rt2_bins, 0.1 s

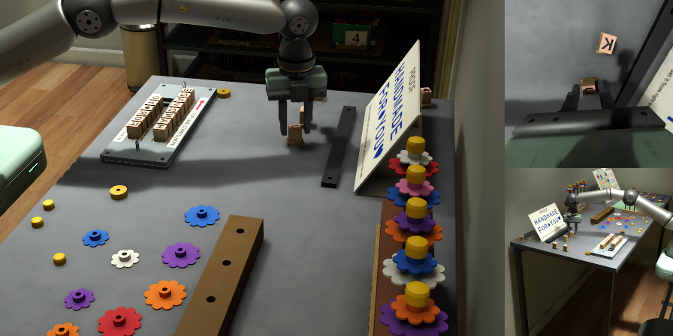R 713 180 38, 0 0 -100, 94 34 0, 35. Base. Camera 925 -948 668, -22 82 -53, 97 24 -3

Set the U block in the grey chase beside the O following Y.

0 128 128 128 128 128 128 254 128 128 128
